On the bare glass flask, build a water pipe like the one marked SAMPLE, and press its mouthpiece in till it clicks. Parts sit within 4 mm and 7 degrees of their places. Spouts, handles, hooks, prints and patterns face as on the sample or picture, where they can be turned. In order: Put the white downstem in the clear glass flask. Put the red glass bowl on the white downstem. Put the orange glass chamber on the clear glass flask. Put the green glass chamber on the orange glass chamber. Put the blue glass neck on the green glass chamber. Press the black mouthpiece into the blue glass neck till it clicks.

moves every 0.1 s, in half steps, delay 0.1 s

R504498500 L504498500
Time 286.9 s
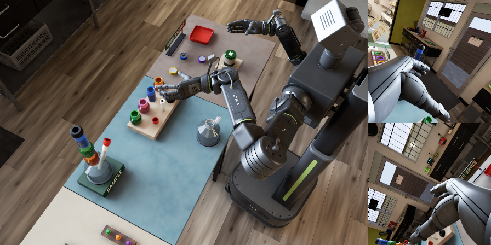C558 R556738515426483436433520572081t513490603i518589604m503590605r489590602l476588586e651801517 L487713425430538560568509573080t513510603i518411604m503411605r489410602l476412586e553697345

R504496500 L504496500
R502488500e500488500 L504486500e500488500
R502474500e500476500 L502474500e498476500
R502460500e502460498 L502458500e498460500
R504448500e500450500 L504448500e500450500
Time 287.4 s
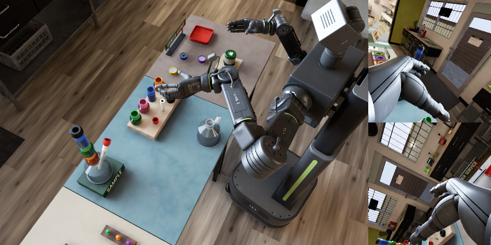C558 R556736515425483436433520572081t513490603i518589604m503590605r489590602l476588586e650799517 L487711425430538560568509573080t513510603i518411604m503411605r489410602l476412586e553695345

R504436500e494444504 L504436500e502444500
R504432500e490442506 L504432500e502442500
R504438500e494444504 L504436500e500444500
R502444500e498446502 L504442500e500446500
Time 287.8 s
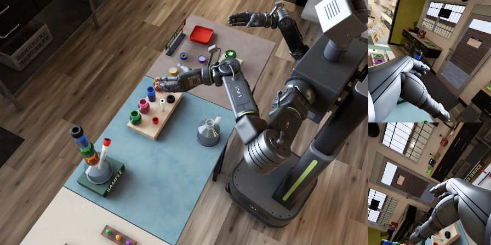C558 R556726515425483436433520572081t513490603i518589604m503590605r489590602l476588586e649790517 L487701425430538560568509573080t513510603i518411604m503411605r489410602l476412586e553686345

R502446500e500448500 L504446500e500448500
R502448500e502448500 L502448500e498448500
R504448500e502448498 L502448500e498448500
R504448500e502448498 L502446500e498448500
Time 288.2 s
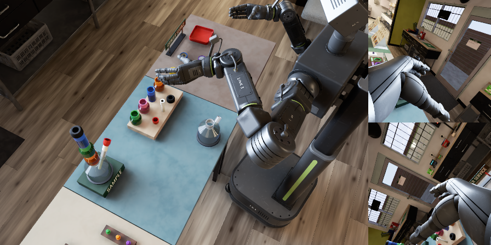C558 R556717515425483436433520572081t513490603i518589604m503590605r489590602l476588586e649781518 L487692425430538560568509573080t513510603i518411604m503411605r489410602l476412586e553677345

R504446500e500448500 L504446500e500446500
R504446500e500448500 L504446500e500448500
R502448500e500448500 L504448500e500448500
R502448500e500448500 L504446500e498448500
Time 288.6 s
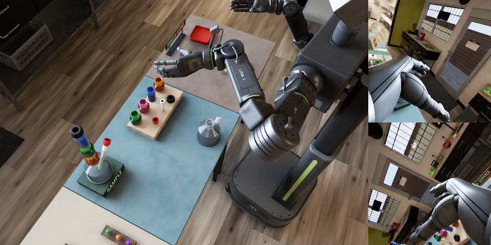C558 R556709515425483436433520572081t513490603i518589604m503590605r489590602l476588586e649772518 L487684425430538560568509573080t513510603i518411604m503411605r489410602l476412586e553668345

R502448500e500448500 L504446500e498448500
R504446500e500448500 L504444500e500448500
R504448500e502448500 L504448500e500448500
R504452500e504450496 L504452500e498450500
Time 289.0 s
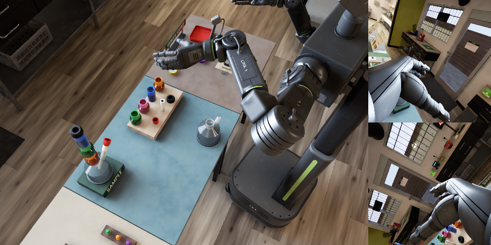C558 R556699515425483436433520572081t513490603i518589604m503590605r489590602l476588586e649763518 L487674425430538560568509573080t513510603i518411604m503411605r489410602l476412586e553659345

R504462500e510454492 L504462500e496454500
R504474500e510468494 L504474500e496468500
hold
hold
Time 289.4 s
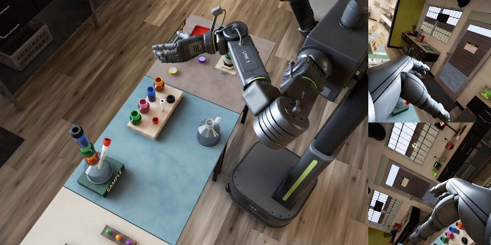C558 R556692515425483436433520572081t513490603i518589604m503590605r489590602l476588586e651755517 L487667425430538560568509573080t513510603i518411604m503411605r489410602l476412586e553651345

hold
hold
B500504501
B499511502
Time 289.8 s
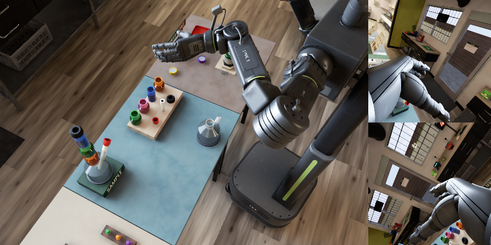C558 R556692515425483436433520572081t513490603i518589604m503590605r489590602l476588586e651754517 L487667425430538560568509573080t513510603i518411604m503411605r489410602l476412586e553651345

B497519504
B496527506
B495535508
B494542510
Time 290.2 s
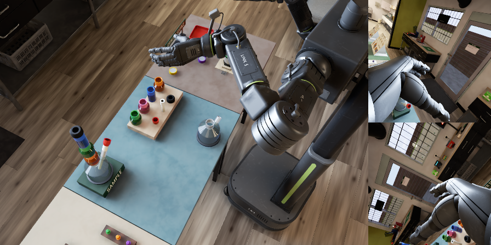C558 R552692509426483435432520571081t513490603i518589604m503590605r489590602l476588586e646754511 L484666419429538559567509574080t513510603i518411604m503411605r489410602l476412586e550651338

B493548511
B492553512
B492557513
B491561514
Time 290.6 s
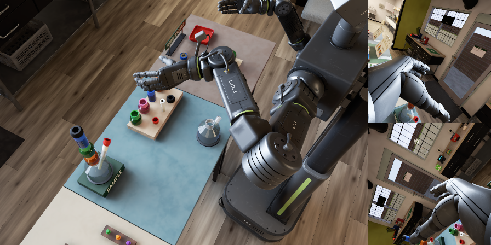C558 R541691492428483433431520569081t513490603i518589604m503590605r489590602l476588586e634754494 L475666400428538557565509576080t513510603i518411604m503411605r489410602l476412586e543651318

B491563514
B491563514
B491562514
B491561514
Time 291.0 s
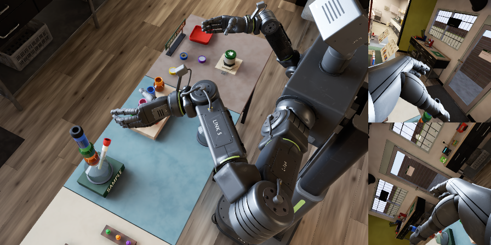C558 R524691461431483430428520566081t513490603i518589604m503590605r489590602l476588586e618754471 L462667366425538554561509579080t513510603i518411604m503411605r489410602l476412586e534651291

B492559513
B492555513
B493550512
B494544510
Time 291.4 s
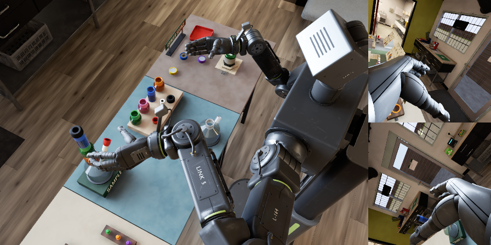C558 R510691435434483427425520563081t513490603i518589604m503590605r489590602l476588586e603754449 L451667338423538551558509581080t513510603i518411604m503411605r489410602l476412586e527650266

R505500505 B495537508
B496530507
B497522505
B498514503
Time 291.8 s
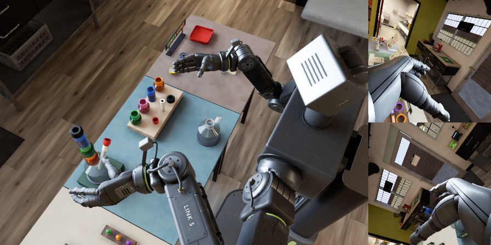C558 R501691418436483425423520561081t513490603i518589604m503590605r489590602l476588586e595754434 L445667319422538549556509582080t513510603i518411604m503411605r489410602l476412586e523650249

hold
hold
hold
hold
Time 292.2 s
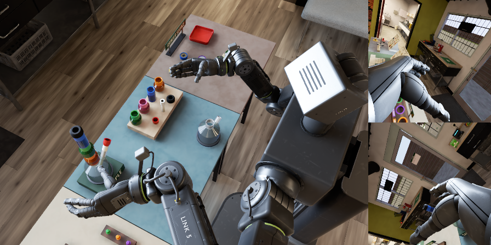C558 R499691414436483425423520561081t513490603i518589604m503590605r489590602l476588586e593754431 L444667315422538549556509583080t513510603i518411604m503411605r489410602l476412586e522650246

hold
hold
hold
hold
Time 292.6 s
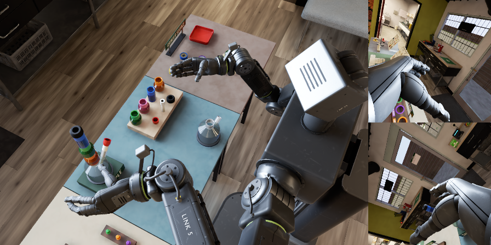C558 R499692414436483425423520561081t513490603i518589604m503590605r489590602l476588586e592754431 L444666315422538549556509583080t513510603i518411604m503411605r489410602l476412586e522651245

hold
E498500
E483500
E454499
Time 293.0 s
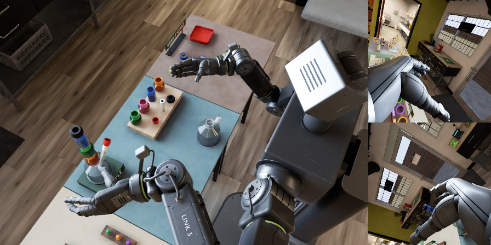C558 R499692414436483425423520561081t513490603i518589604m503590605r489590602l476588586e592754431 L444666315422538549556509583080t513510603i518411604m503411605r489410602l476412586e522651245

E419498
E388497
E369497
E366497
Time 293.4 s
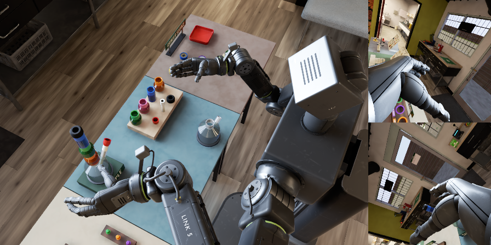C558 R499691414436483425423520561081t513490603i518589604m503590605r489590602l476588586e592754431 L444666315422538549556509583080t513510603i518411604m503411605r489410602l476412586e522651245

E380498
E408498
E444499
hold
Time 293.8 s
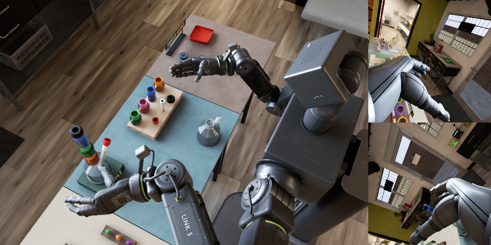C558 R499692414436483425423520561081t513490603i518589604m503590605r489590602l476588586e592754431 L444666315422538549556509583080t513510603i518411604m503411605r489410602l476412586e522651245

hold
hold
hold
hold
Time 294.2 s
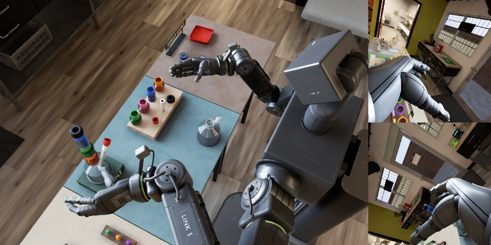C558 R499692414436483425423520561081t513490603i518589604m503590605r489590602l476588586e592754431 L444666315422538549556509583080t513510603i518411604m503411605r489410602l476412586e522651245

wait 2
Rr500498500
Ri501500500m501500500r500479500l501492504
Ri502500500r501454487l503466504
Rm502500500r502450465l506448486
Rr502467455l505456464
Rr501490469l503479463
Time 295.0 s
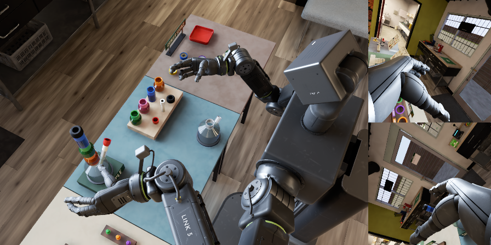C558 R499692414436483425423520561081t513490603i519589604m504590605r490545589l479553589e592754431 L444666315422538549556509583080t513510603i518411604m503411605r489410602l476412586e522651245

Rr501499486l500497477
Rr500500496l500501492
R503502503501500499500t500503501i500494501m500497500l500501497 L503500503500502500500
R501514513504500496500t500509501i500488501m500491500r500500499 L501510513499506499500
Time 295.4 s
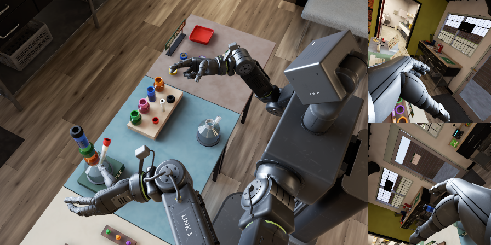C558 R499692414436483425423520561081t513489603i520589604m505590605r492534557l482532551e592754431 L444666315422538549556509583080t513510603i518411604m503411605r489410602l476412586e522651245

R497530527510502491500t500511501i500486501m500488500 L496520525500514497500
R492548542518504484500t500512500i500488500m500488500 L494534541499522496500
R489560553524504479500t500511500i500489500m500488500 L493546552497530494500
R487570560530506473500t500512500i500491500m500488500 L498558564496538493500
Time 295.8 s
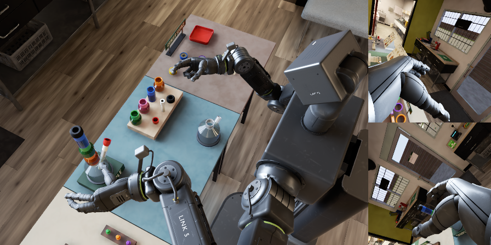C558 R498696418435490425425521562063t513501605i520574606m505578605r492534556l482533550e595753434 L444670319426539554561508579080t513510603i518411604m503411605r489410602l476412586e520653245

R487576563533506471500t500507500i500496500m500495500 L500564569496542493500e460552498
R485580564536506468500t500505500i500498500m500495500 L506566573496546493500e459564499
R485580562537506467500t500504500i500497500 L512568573496546493500
R484576560537508467500t501516497i500491498m500491498r500500498l501500498 L517568573496548496500
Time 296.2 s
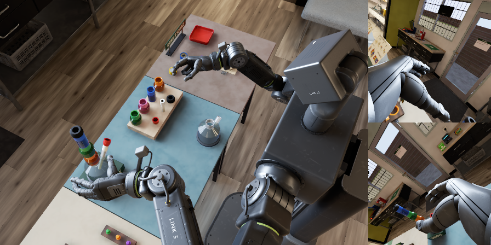C558 R495710428433515427430520568043t513511605i520566606m505568605r492534556l482533550e599748442 L443680331442544568578507562080t513510603i518411604m503411605r489410602l476412586e513661245

R484574557537508467500t500502500i500498500m500498500r500500499l501500500 L522570572496548498500
R486574556536508465500t500498500i500503500m500501500 L529572571496548501500
R486576553536508465500t499493501r500500501l500500501 L534572571496548504500
R484576552536508468500 L541574573495548507500
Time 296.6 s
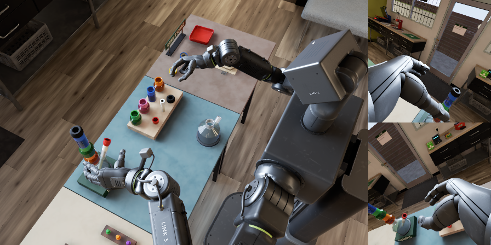C558 R492724439436543436437518575033t513517604i520563605m505563605r492534555l483533550e599744449 L447693344463547580592507538080t513510603i518411604m503410605r489410602l476412586e507671246

R483576550536506468500 L547574573497546511500
R480578550537506467500 L553574574496546514500
R480582550537506467500 L558576571496544517500e484618525
R479586546537508467500 L564576572495544518500e490616528
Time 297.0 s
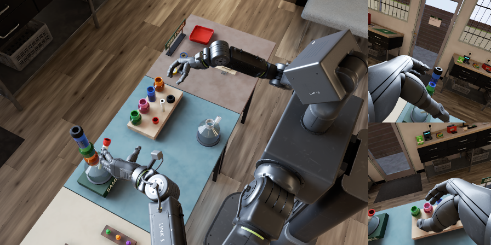C558 R489738448445567450443513581039t512514604i520565605m505565605r492534556l482533550e595741452 L454706356484548586599513511080t513510603i518411604m503410605r489410602l476412586e502687248

R479590543536508468500 L570576569495544518500
R477590534534506469500 L576574569495544518500
R477586528531506472500 L581572567493544517500
R476580516527504476500 L584572567492544515500
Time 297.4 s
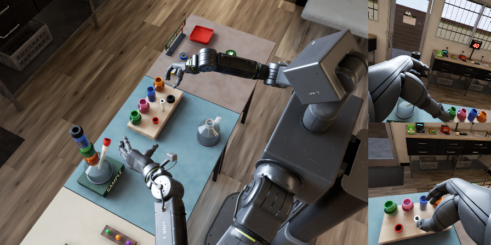C558 R485754456458585468448506585039t512514604i520565605m505565605r492534556l482533550e589740452 L466719369501550587596523486080t513510603i518411604m503410605r489410602l476412586e501706253

R480568507522504483500 L587572564489544512500
R485554498 L590572564488544511500
R490536495507502496500 L591570563487544509500
R496520496 L587566559485540508500
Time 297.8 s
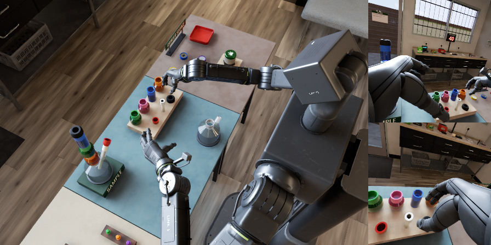C558 R482766459468593481450501587039t512514604i520565605m505565605r492534556l482533550e583741449 L479731379516554582589529463080t513510603i518411604m503410605r489410602l476412586e500717260

L579560553486536505500e467520553
R501502499 L565550546487530504500
L552542540490524501500
L535532530493516501500
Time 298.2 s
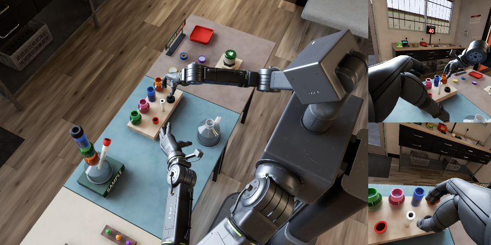C558 R481770459469593483451500587039t512514604i520565605m505565605r492534556l482533550e582742448 L495743390533562571575528440080t513510603i518411604m503410605r489410602l476412586e495723269

L524524521496510501500
L513512512
hold
hold
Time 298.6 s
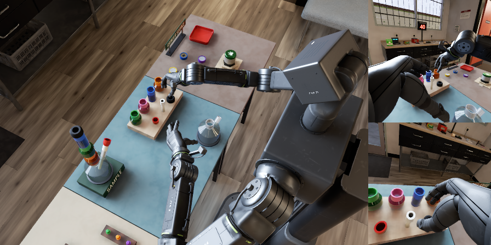C558 R481770459469593483451500587039t512514604i520565605m505565605r492534556l482533550e582742448 L500748394538564567570527434080t513510603i518411604m503410605r489410602l476412586e493725275

hold
hold
hold
R503498500 L503498497
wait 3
R497512497
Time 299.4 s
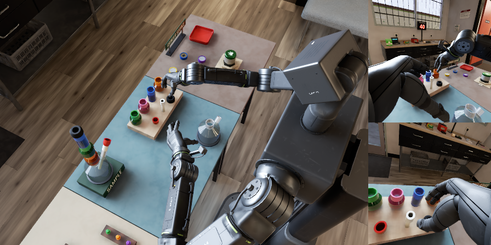C558 R481770459469593482451500587039t512514604i520565605m505565605r492534556l482533550e582742448 L500748394538564566570527434080t513510603i518411604m503410605r489410602l476412586e493725275

R492528494
R485550489
R481564488e481506479
R480566486e478506479
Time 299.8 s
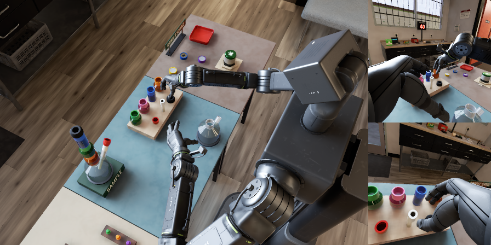C558 R480774458469593482451500587039t512514604i520565605m505565605r492534556l482533550e581743446 L500748394538564566570527434080t513510603i518411604m503410605r489410602l476412586e493725275

R482558489500500500500
R486544491
R492530494
R496516496
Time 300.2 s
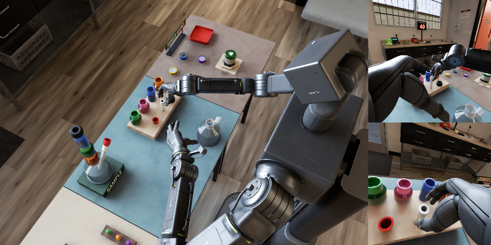C558 R476785456469593482451500587039t512514604i520565605m505565605r492534556l482533550e578744443 L500748394538564566570527434080t513510603i518411604m503410605r489410602l476412586e494725275

hold
hold
hold
Rt500503500i500497500m500498500
Rt500509500i500492500m500492500
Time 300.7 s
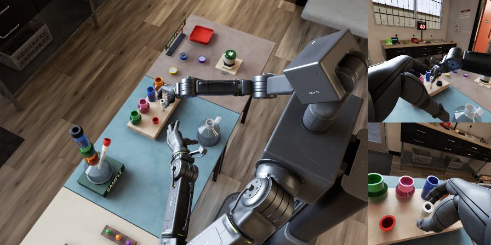C558 R475787456469593482451500587039t512514604i520565605m505565605r492534556l482533550e577744442 L500748394538564566570527434080t513510603i518411604m503410605r489410602l476412586e493725275

Rt500512500i500488500m500488500
Rt500512500i500488500m500488500
Rt500503500i500498500m500499500
Rt501510497i499496499m500496498r500500498l500500498
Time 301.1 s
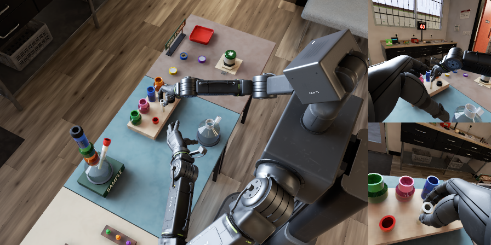C558 R475787456469593482451500587017t513524605i520554606m505554606r492534556l482533550e577744442 L500748394538564566570527434080t513510603i518411604m503410605r489410602l476412586e493725275

Rt502520492i499492497m499492496
Rt503524490i499488496m499488495r500500497
Rt502521491i498488495l501500498
R503486500t502522491i498486495m500486494r500500498
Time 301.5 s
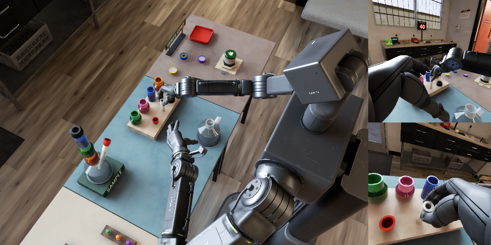C558 R475787456469593482451500587014t513528603i520554605m505555605r492534553l482533548e577744442 L500748394538564566570527434080t513510603i518411604m503410605r489410602l476412586e493725275

R503472500r500500498l501500498
R503448500r500500498l500500498
R506430500499500501500i498488496r500500498
R527412503491504505500
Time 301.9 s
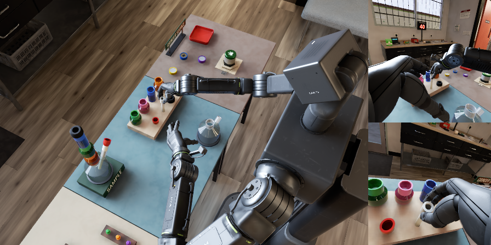C558 R475783456469593482451500587014t513527604i520553605m505554605r492534551l483533546e577744443 L500748394538564566570527434080t513510603i518411604m503410605r489410602l476412586e493725275

R555408507485508511500m499487495r500500498l500500498
R591418512478512514500
R618434515473514518500e618498536
R635450516471514521500
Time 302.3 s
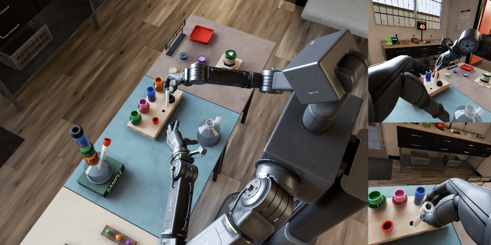C558 R485767457462589476455505589014t513527604i520553605m505554605r492534549l482533544e585743447 L500748394539564566570527434080t513510603i518411604m503410605r489410602l476412586e493725275

R642464512468514521500r500501499l500501499
R645474509468516521500
R646482507468516521500
R646488504466516522500
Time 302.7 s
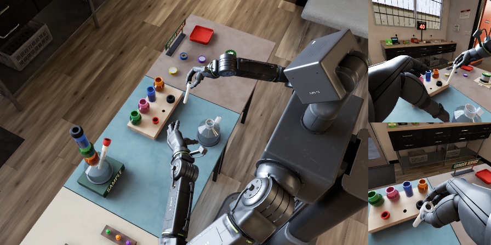C558 R508761459448578465462516591014t513527604i520553605m505554605r492534548l482534543e611741451 L500748394538564566570527434080t513510603i518411604m503410605r489410602l476412586e493725275

R646496501466516522500r499501499l500501500
R645504497466516522500
R642514491469516522500
R634524485472514520500
